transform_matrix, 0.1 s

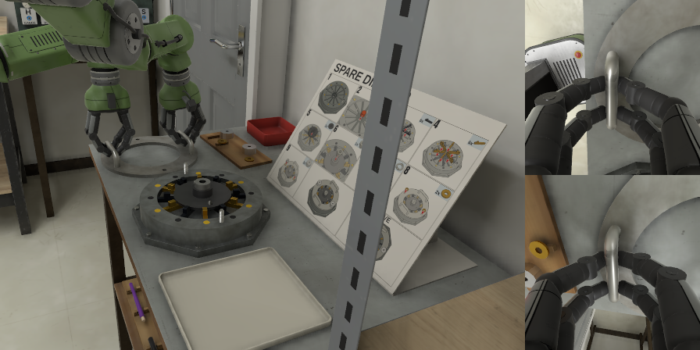R 551 149 39, 18 8 -98, -96 24 -15, 4, tips 19 -10 146, 18 10 146, -18 11 146, -18 -11 145. L 377 190 37, -4 -7 -100, 97 -24 -2, 3, tips 18 8 146, 18 -11 145, -18 -12 145, -18 10 146. Base. Camera -61 -736 472, 64 63 -44, 72 -69 6
right matrix: -0.221 -0.959 0.176 0.551 -0.968 0.237 0.079 0.149 -0.118 -0.152 -0.981 0.039; gripper: 0.004; thumb: 0.019 -0.010 0.146; index: 0.018 0.010 0.146; middle: -0.018 0.011 0.146; ring: -0.018 -0.011 0.145
left matrix: 0.236 0.971 -0.039 0.377 0.969 -0.238 -0.069 0.190 -0.076 -0.021 -0.997 0.037; gripper: 0.003; thumb: 0.018 0.008 0.146; index: 0.018 -0.011 0.145; middle: -0.018 -0.012 0.145; ring: -0.018 0.010 0.146
base: 0.000 0.000 0.000

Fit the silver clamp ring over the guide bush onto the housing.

right matrix: -0.221 -0.960 0.174 0.551 -0.968 0.237 0.079 0.149 -0.117 -0.151 -0.982 0.042; gripper: 0.000; thumb: 0.019 0.019 0.127; index: 0.018 -0.033 0.114; middle: -0.018 -0.031 0.115; ring: -0.018 0.030 0.116
left matrix: 0.236 0.971 -0.036 0.377 0.969 -0.238 -0.067 0.190 -0.074 -0.019 -0.997 0.040; gripper: 0.000; thumb: 0.018 -0.022 0.126; index: 0.018 0.029 0.117; middle: -0.018 0.029 0.117; ring: -0.018 -0.031 0.116
